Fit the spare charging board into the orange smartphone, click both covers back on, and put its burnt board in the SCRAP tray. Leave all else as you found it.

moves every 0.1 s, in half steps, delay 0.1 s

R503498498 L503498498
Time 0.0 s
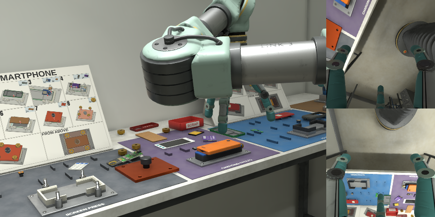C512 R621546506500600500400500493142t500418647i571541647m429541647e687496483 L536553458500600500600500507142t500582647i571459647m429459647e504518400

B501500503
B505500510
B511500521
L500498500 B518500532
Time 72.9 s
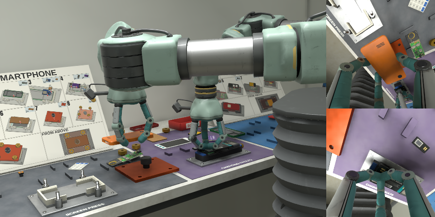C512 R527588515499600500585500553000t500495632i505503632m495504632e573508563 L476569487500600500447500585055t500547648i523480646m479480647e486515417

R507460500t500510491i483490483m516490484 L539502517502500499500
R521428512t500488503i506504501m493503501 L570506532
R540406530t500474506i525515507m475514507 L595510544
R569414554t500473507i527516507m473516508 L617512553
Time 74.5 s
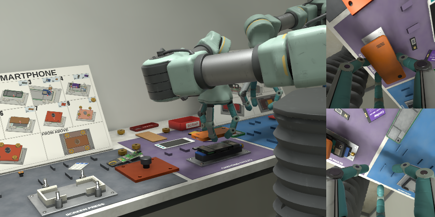C512 R575567555499600499585501553059t500462640i533518639m467519640e640498583 L537579517501600503447498585055t500547648i523480646m479480647e503529454

hold
R507496503
hold
hold
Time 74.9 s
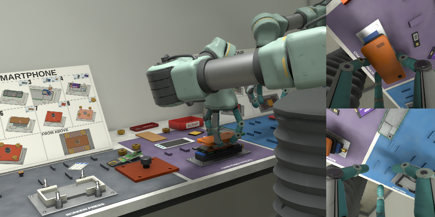C512 R578567557500600500585501553059t500462640i533518639m467519640e644498583 L538582517501600503447498585055t500547648i523480646m479480647e504531454

hold
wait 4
L499498496
R499496496 L497498495
hold
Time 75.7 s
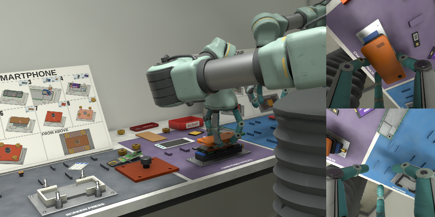C512 R579567558500600500585500553059t500462640i533518639m467519640e644498583 L538582517501600503447498585055t500547648i523480646m479480647e504531454

hold
hold
hold
L502506496
L502516496498500501500
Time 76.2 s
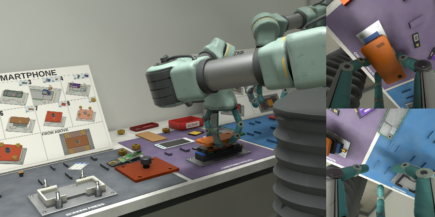C512 R578566557500600500585500553059t500462640i533518639m467519640e643498583 L537582517501600503447498585055t500547648i523480646m479480647e503531454

L501522494
L499524496
L501520497
L501516497
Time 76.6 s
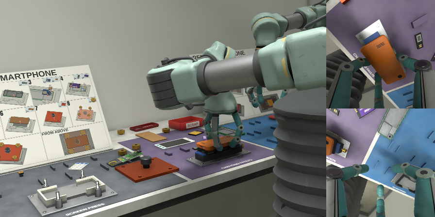C512 R578566557500600500585500553059t500462640i533518639m467519640e643498583 L537585517501600502447498585055t500547648i523480646m479480647e504533454

L501510497
hold
hold
hold
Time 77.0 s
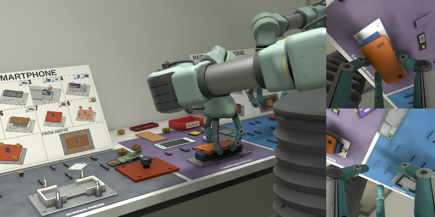C512 R578566557500600500585500553059t500462640i533518639m467519640e643498583 L537587517501600502447498585055t500547648i522480646m479480647e504534453

Lt500473494i500504500m500504500
Lt500491499i500502500m500502500
Lt500501500i501500500m500501500
Lt500503500i502501500m499501500
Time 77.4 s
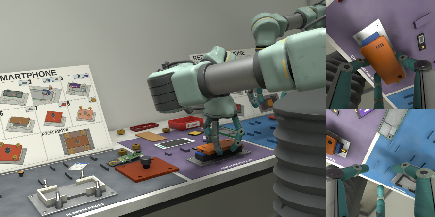C512 R578567558500600500585500553059t500462640i533518639m467519640e643498583 L537587517501600502447498585058t500547648i523477647m477477647e504534453

Lt500504500i503501500m498500500
Lt500504500i504499500m496499500
Lt500511499i520493500m480494499
Lt500516499i526491500m474492500
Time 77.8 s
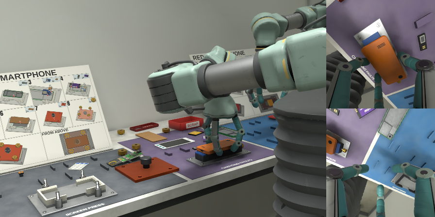C512 R578566557500600500585500553059t500462640i533518639m467519640e643498583 L537588517501600502447498585070t500555648i529476647m471476647e504534453

Lt500510499i521494500
Lt500501499i511498499m489497499
Lt500495499
Lt500494500
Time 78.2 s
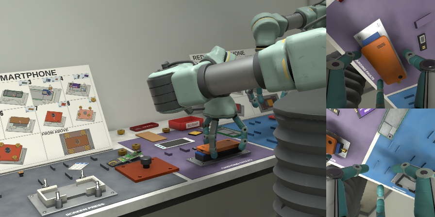C512 R578566557500600500585500553059t500462640i533518639m467519640e643498583 L537588517501600502447498585102t500562647i550471647m451470647e504534453

hold
L501496497t500498500
L501492497
L502482499498500501500e505498507
L500472500497500502500e505488511
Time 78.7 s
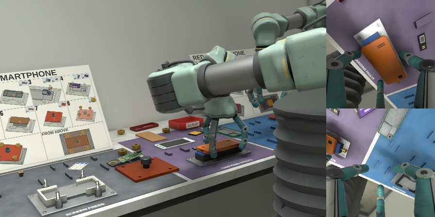C512 R578566557500600500585500553059t500462640i533518639m467519640e643498583 L537587517501600502447498585100t500558647i550471646m450470646e504534454

L497466509e508478519
L489468520496500501500
L482478534
L478486542
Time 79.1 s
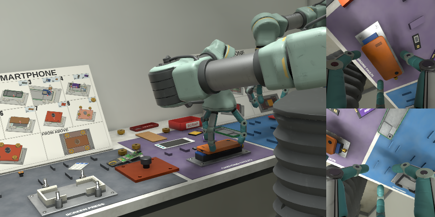C512 R578566557500600500585500553059t500462640i533518639m467519640e643498583 L536583519500600500447500585100t500558647i550471646m450470646e505530456

L476494543
L479496536
L487498523
L492496510
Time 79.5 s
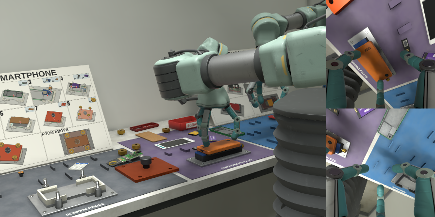C512 R578567558500600500585500553059t500462640i533518639m467519640e643498583 L533582526500600499447501585100t500558647i550471646m450470646e508528460

hold
hold
hold
L502506499
L502514499
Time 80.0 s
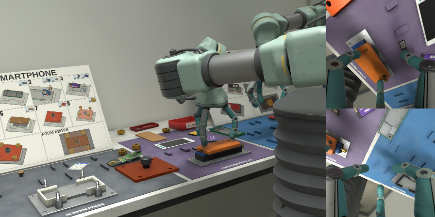C512 R578566557500600500585500553059t500462640i533518639m467519640e643498583 L532582526500600500447500585100t500558647i550471646m450470646e508528460

L501524497
L501526497
L501528497
L501536497m499501501
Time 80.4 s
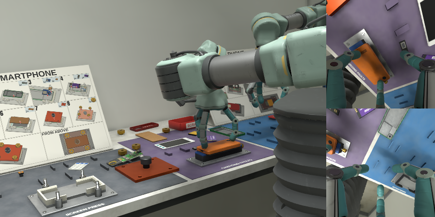C512 R579566557499600500585500553059t500462640i533518639m467519640e643498583 L532584526500600500447500585100t500558647i551470646m450470646e508529461

L499536496i499501501
L499532496i499501502
L499516496
L501498494i498501503m498501502
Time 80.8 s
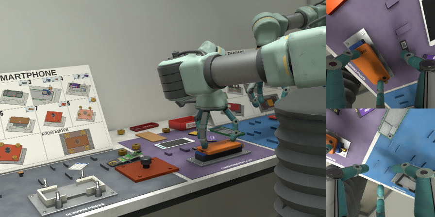C512 R579566557499600500585500553059t500462640i533518639m467519640e643498583 L532584527501600499448502585100t500558647i551471645m451471645e509529461

L504476488
L510456476m498501502
L525446456504498502500
L539446437i500500499m501500500
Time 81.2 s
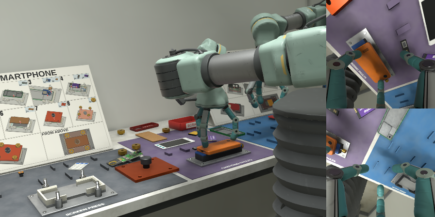C512 R578567558500600500585500553059t500462640i533518639m467519640e643498583 L533580524500600499447501585100t500558647i550471648m448471648e507527459

L541462433501498502500e479494476
L534474443e485500481
L521486464e492504488
L511490480e498502497
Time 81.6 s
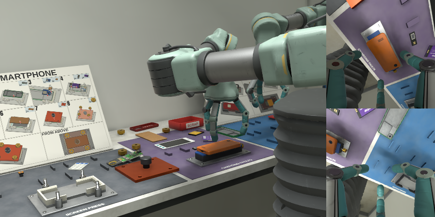C512 R578566557500600500585500553059t500462640i533518639m467519640e644499583 L539576516499600500446500584099t500558647i550471647m450471647e504526456

hold
hold
hold
hold
L501498497
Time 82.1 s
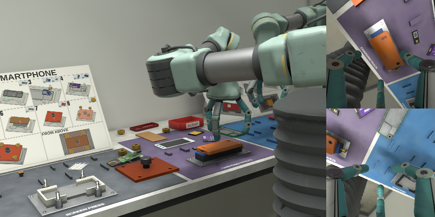C512 R578566557500600500585500553059t500462640i533518639m467519640e644499583 L539575515500600500446500584099t500558647i550471647m450471647e504526456

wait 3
L496486491
L489472481
L480448468
L472430456
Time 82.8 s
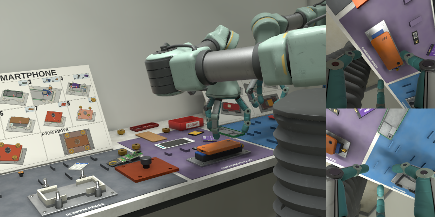C512 R578566558500600500585500553059t500462640i533518639m467519640e643499583 L538572513500600500446500584099t500558647i550471647m450471647e502524454

L469418451
L468416449
L473430458
L481446465
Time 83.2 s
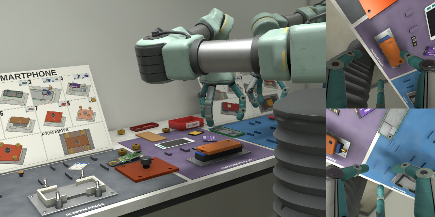C512 R578566557500600500585500553059t500462640i533518639m467519640e643499583 L533561506500600500446500584099t500558647i550471647m450471647e497515448

L490466478
hold
L498492494
hold
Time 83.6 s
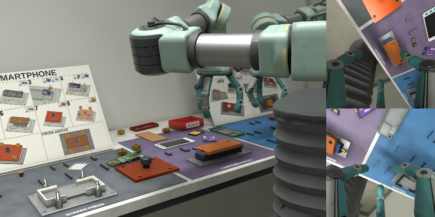C512 R578566557500600500585500553059t500462640i533518639m467519640e644499583 L532557504500600500447500585099t500558647i550471647m450471647e496512446

hold
hold
hold
hold
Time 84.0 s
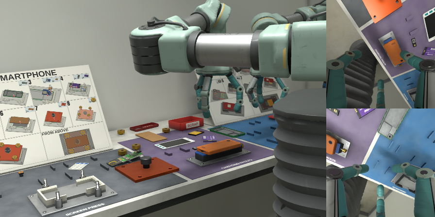C512 R578566557500600500585500553059t500462640i533518639m467519640e644499583 L532557504500600500446500584099t500558647i550471647m450471647e496512445

hold
hold
hold
hold
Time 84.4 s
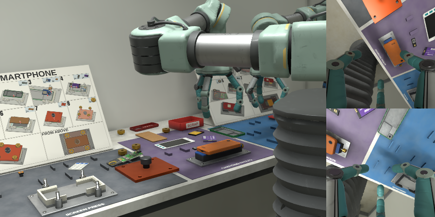C512 R578566557500600500585500553059t500462640i533518639m467519640e644499583 L532557504500600500446500584099t500558647i550471647m450471647e496512445

done
